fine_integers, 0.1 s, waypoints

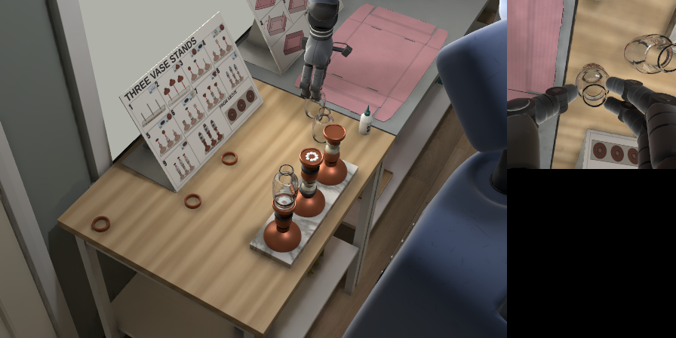R 805 -448 111, -2 2 -100, -45 89 3, 36, tips 0 -30 176, 15 29 178, -15 29 178. Base. Camera -178 660 1399, 50 -45 -74, -66 -75 1
80491,-44785,11141,7239,-30395,-420,3643,0,-3007,17623,1517,2877,17786,-1517,2897,17795,0,0,0

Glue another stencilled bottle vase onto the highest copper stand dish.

80467,-44750,11128,7237,-30401,-422,3443,0,-2824,17627,1517,2633,17790,-1517,2652,17799,4,0,-9
